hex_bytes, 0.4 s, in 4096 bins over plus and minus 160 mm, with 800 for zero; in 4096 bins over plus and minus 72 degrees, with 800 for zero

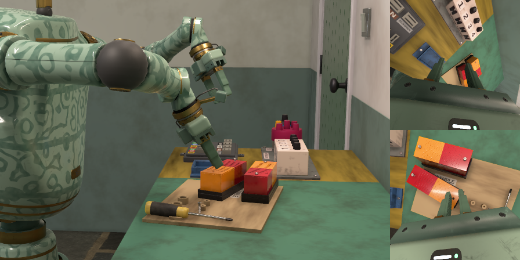R 49 314 1354, 48 87 11, 24 0 -97, 17. L 76 196 1674, 41 87 -27, 48 -46 -75, 50. Base. Camera 414, 0 17 98, 100 0 0

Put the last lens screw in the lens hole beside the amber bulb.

5A4B4F7197C77FF86AD088008008008008008008C4800800800
